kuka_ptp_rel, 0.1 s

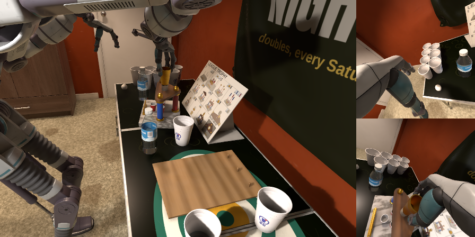R joints 123 18 -112 116 51 -51 71, 581 181 262, 2 -1 -100, 70 71 1, 61, tips 21 17 153, 34 98 154, 9 99 155. L joints -15 31 62 143 48 -90 22, 314 580 285, 2 2 -100, -87 -50 -3, 119, tips 21 14 152, 30 -130 154, 6 -130 154. Torso joints 476. Base. Camera 333 -846 624, 26 81 -52, 96 -28 5

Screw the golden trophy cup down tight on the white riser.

R: PTP_REL {A1 0.97, A2 0.01, A3 -1.19, A4 -0.99, A5 3.95, A6 4.19, A7 -7.12}
L: PTP_REL {A1 0.01, A2 0.01, A3 0.01, A4 0.05, A5 0.00, A6 -0.03, A7 0.03}
